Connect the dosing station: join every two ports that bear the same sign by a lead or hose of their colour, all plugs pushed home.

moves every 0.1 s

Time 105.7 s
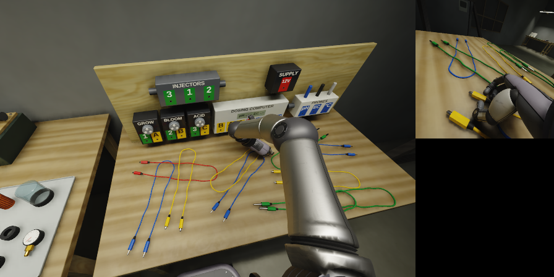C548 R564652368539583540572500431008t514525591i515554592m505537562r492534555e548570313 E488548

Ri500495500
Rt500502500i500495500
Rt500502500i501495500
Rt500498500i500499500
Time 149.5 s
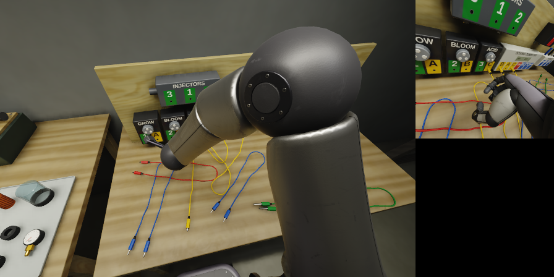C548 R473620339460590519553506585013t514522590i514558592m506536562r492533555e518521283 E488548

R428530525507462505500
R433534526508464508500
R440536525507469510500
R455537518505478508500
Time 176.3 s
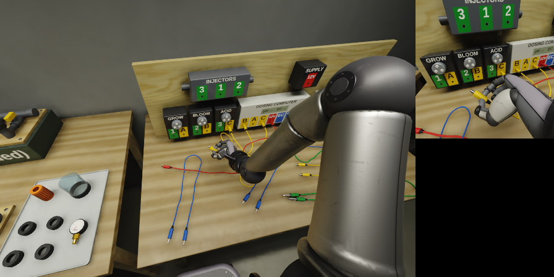C548 R505625347427560532541502591001t514529590i516546592m506538553r491537547e550532296 E488548

R499505502494534493500
R498505501493534493500
R498504501491533492500
R498505501490532493500
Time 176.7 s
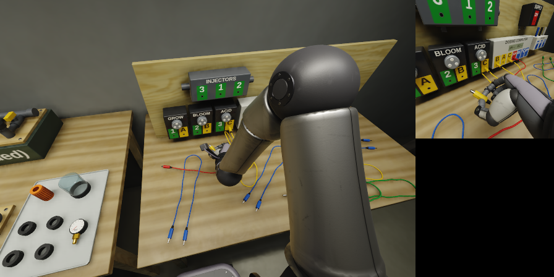C548 R505627348449569551572504569001t514529590i516546592m506538553r491537547e530528294 E488548

R498505501488532493500
R498505502487531494500e464501489
R498506504486531494500e481506498
R497509509483529495500e496514512
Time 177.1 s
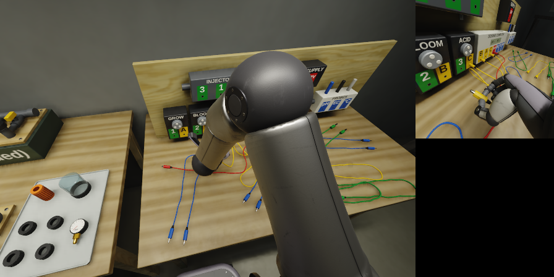C548 R506629350473580554592505538001t514529590i516546592m506538553r491537547e516528290 E488548

R496513515481526496500
R494516523481518496500
R493517528483509497500
R495513522488503498500
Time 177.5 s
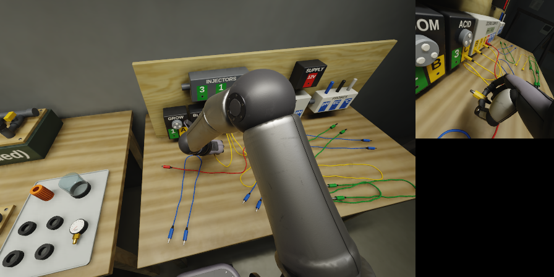C548 R504635357487591540598506518001t514529590i516546592m506538553r491537547e518536298 E488548

hold
hold
hold
R500499499
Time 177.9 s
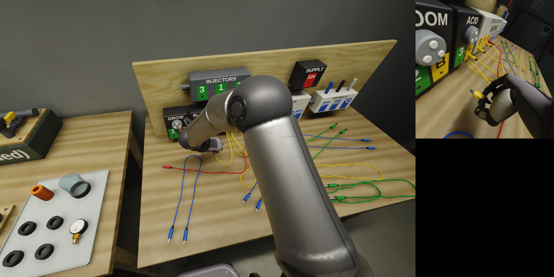C548 R504636359487592537598507518001t514529590i516546592m506538553r491537547e519540301 E488548

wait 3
R500499500
hold
hold
R500500499
hold
hold
R500499499
R499500505498501499500
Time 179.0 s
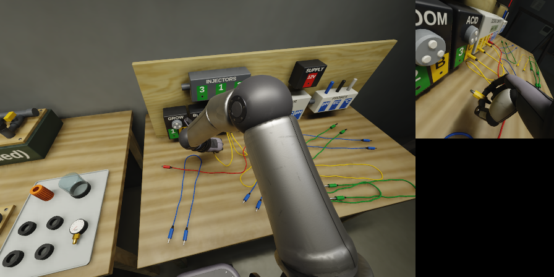C548 R504637359487592537598507518001t514529590i516546592m506538553r491537547e519540301 E488548

R497501514494503498500
R495503523491505496500
R495503527489507496500
R496503523490506497500
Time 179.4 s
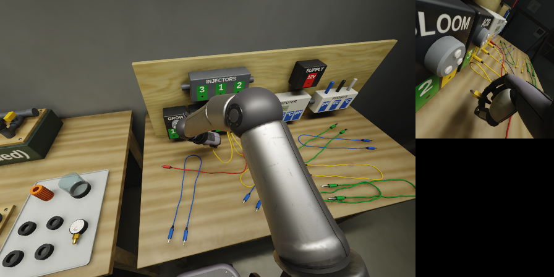C548 R503638366493596528599504511001t514529590i516546592m506538553r491537547e519547304 E488548

hold
hold
R499499500
hold
